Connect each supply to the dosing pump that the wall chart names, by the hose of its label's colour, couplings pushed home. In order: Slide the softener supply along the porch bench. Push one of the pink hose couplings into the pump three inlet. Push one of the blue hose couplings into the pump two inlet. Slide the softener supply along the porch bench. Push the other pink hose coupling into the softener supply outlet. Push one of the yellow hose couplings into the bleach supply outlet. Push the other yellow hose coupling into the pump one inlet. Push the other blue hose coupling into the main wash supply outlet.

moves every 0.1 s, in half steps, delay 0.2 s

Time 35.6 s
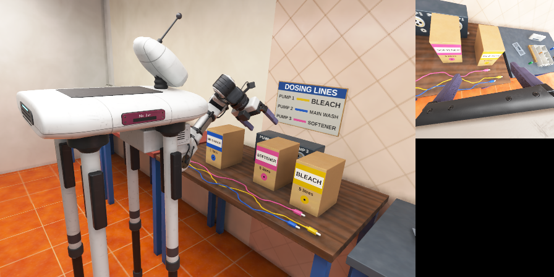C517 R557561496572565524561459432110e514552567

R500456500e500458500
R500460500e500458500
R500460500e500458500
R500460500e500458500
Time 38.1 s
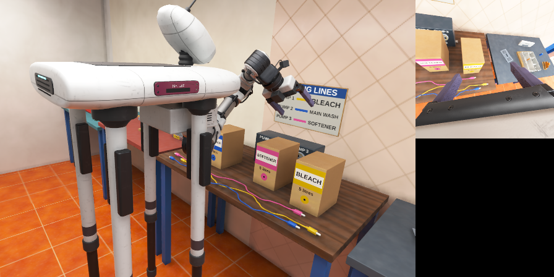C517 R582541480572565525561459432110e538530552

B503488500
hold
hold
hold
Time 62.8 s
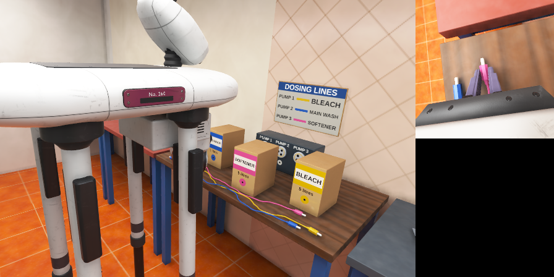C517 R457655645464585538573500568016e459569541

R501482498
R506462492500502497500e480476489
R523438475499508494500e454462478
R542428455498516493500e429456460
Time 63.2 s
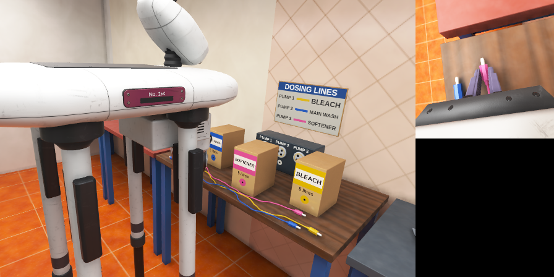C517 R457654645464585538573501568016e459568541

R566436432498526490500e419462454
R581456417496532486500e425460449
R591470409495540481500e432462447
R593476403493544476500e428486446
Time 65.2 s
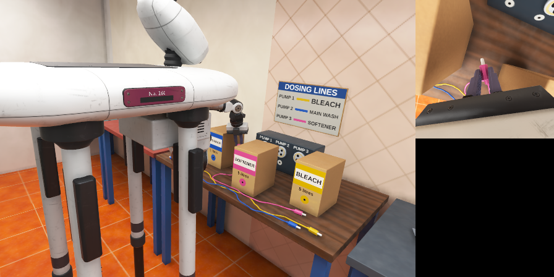C517 R550615591518596519595488471016e460552537

R622502499509508515500
R621514488511510515500
R617528474514512514500
R610542464515514513500
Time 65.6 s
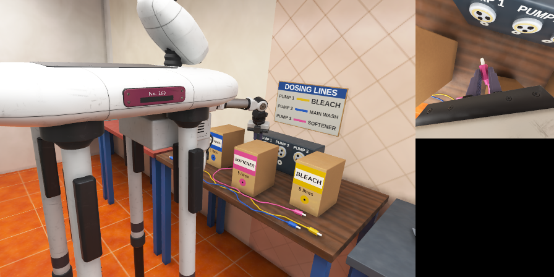C517 R580614592508597523593501463016e496553541

R598558456520516511500
R586570449525522508500
R574578442527530504500
R567578441527534499500
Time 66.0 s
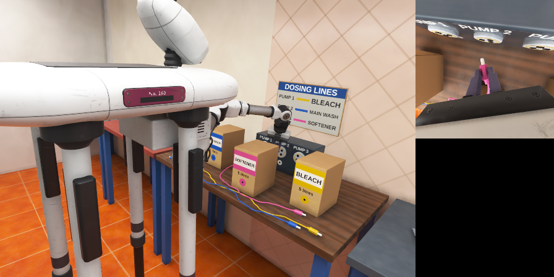C517 R600621586502595532588513455016e513556539

R558568449526540493500
R549554460523542491500
R531536479515532491500
R516522493508520494500
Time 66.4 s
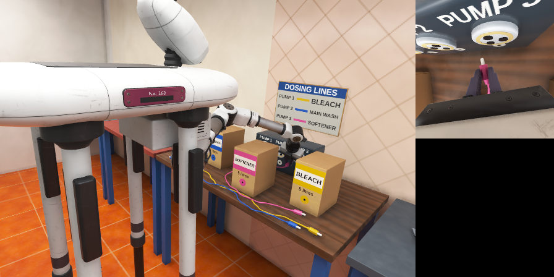C517 R614637574512587548575524438016e521561537

R504512501
hold
R500500500500500500500
hold
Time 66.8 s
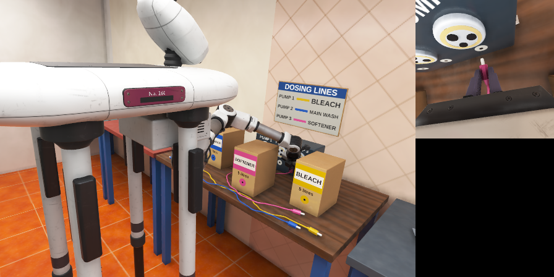C517 R619643571524582552565526428016e520562538

hold
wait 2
R502500501
R505502504500502500500
R511504509
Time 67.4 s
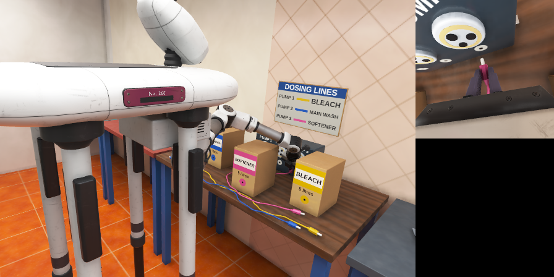C517 R619643571524582552565526428016e520563538

R514504511500502500500
R515502513
R515500513
R515500513
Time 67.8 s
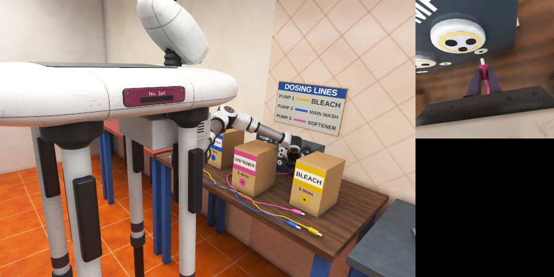C517 R621643572525582551564526427016e521564538

R515500513
R517500514501500498500
R517502514
R517502517504502495500
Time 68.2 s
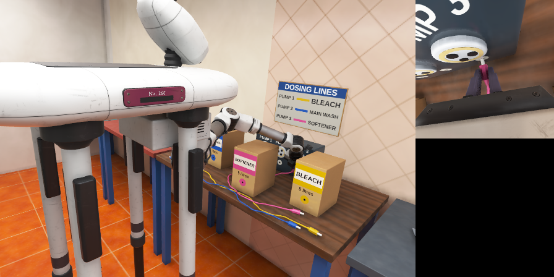C517 R624644575525582551564526427016e524566537

R517502517
R517502517
hold
R505500504501502498500
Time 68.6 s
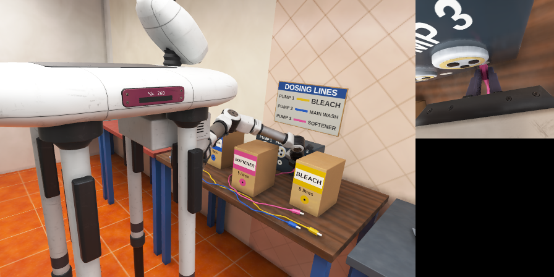C517 R626644577526582552564526427016e526568536

R497498497500500500500
hold
R498498496
hold
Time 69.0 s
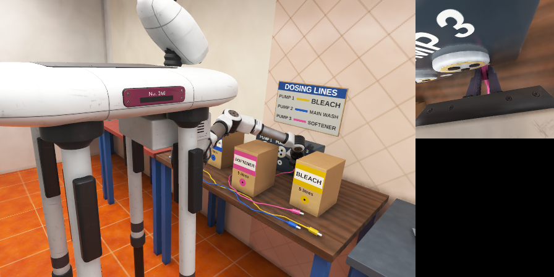C517 R627644577525582551564526427016e526567536

hold
R497498497499500502518
hold
hold
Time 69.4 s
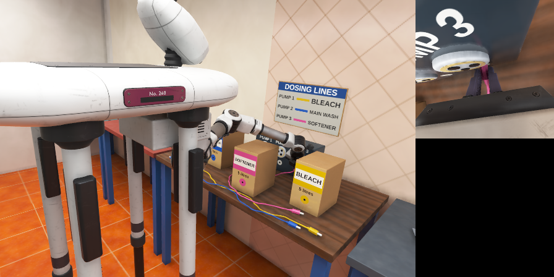C517 R627644577525582552564526427016e526567536

hold
hold
hold
R498496496
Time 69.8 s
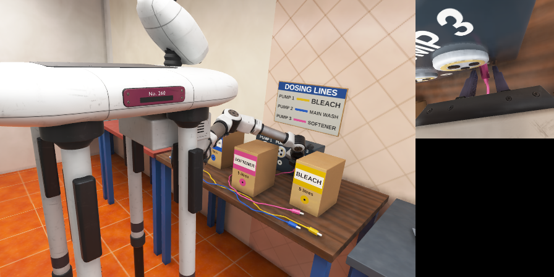C517 R626643577525582551563526427034e526567536

R493488489
R488472477499508502500
R482456465499522504500
R483442460501536506500
R488430461501544508500
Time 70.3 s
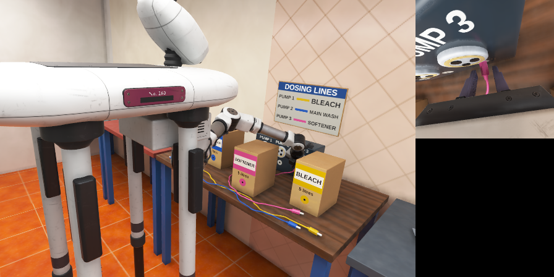C517 R625641575526582551562526426034e524565537

R492422457502550510500
R493416445502556510500e447474508
R479424428504556508500e436492515
R459442412502552507500e425504519
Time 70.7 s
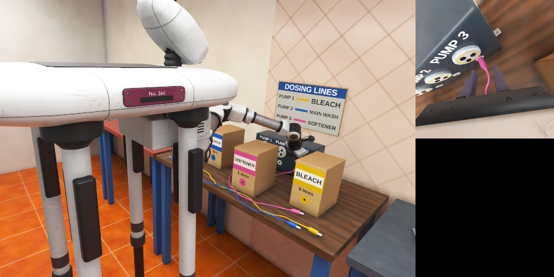C517 R622626566536583542536530411034e514555538

R441460402502544504500e419496514
R428478402500538503500e417504512
R421492401499532502500e417520512
R419502403497528503500e423520509
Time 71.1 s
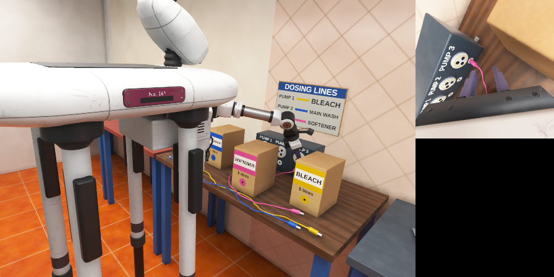C517 R614613548546584529500533406034e498553541

R421514401496526502500
R426524398492524501500
R436538393489524501500
R448548390487524500500
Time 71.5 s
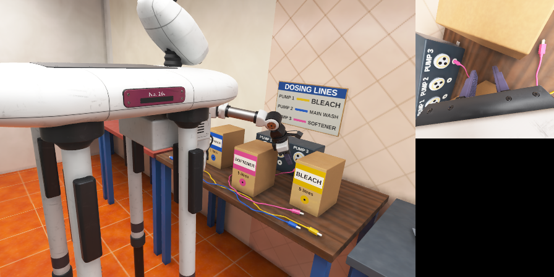C517 R598612528550585518479532408034e482556542

R459558389484524500500
R471562388482524500500
R482568389479524501500
R492576393476524501500
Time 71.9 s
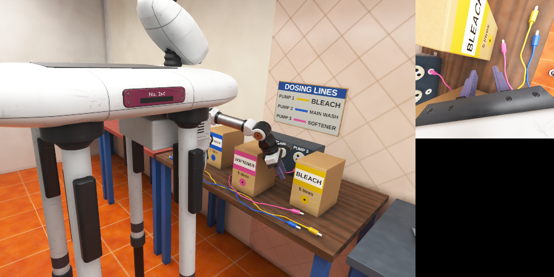C517 R586621505553585502463525410034e475562543

R499578401472528503500
R503572414473532504500
R504556439479530503500
R502532466487524503500
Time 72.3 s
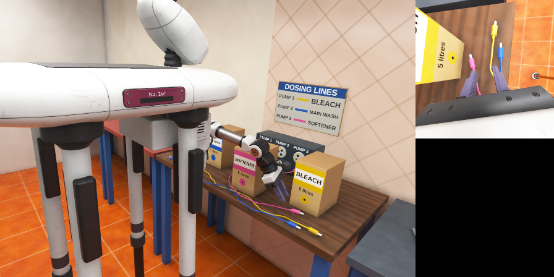C517 R584636482550584478447510416034e481576546

R500514487493514502500
R500504497497506500500
R500500500
hold
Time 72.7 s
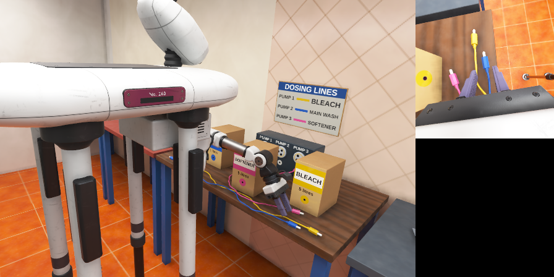C517 R584644473543581461433500426034e485584546

hold
R500500500
hold
R498502499
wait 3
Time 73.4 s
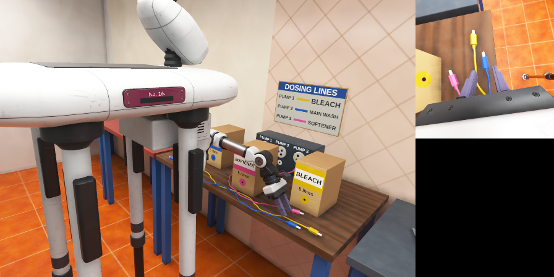C517 R584645473543581461433500426034e485584546

R508506494
R514514486
R518526481
R521534481
R517532486
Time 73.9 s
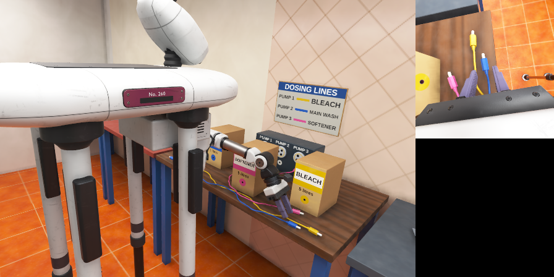C517 R586646471543581461433500426034e487585546

R510524490
R505514494
R503508497
hold
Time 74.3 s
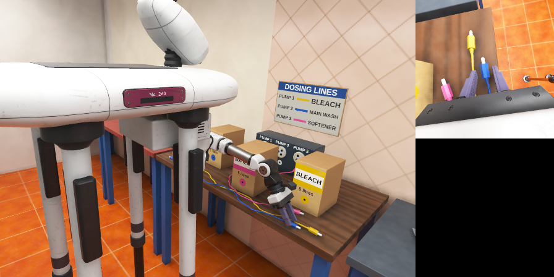C517 R589652468543581461432500426034e493590546

hold
R502502501500500500466
hold
hold
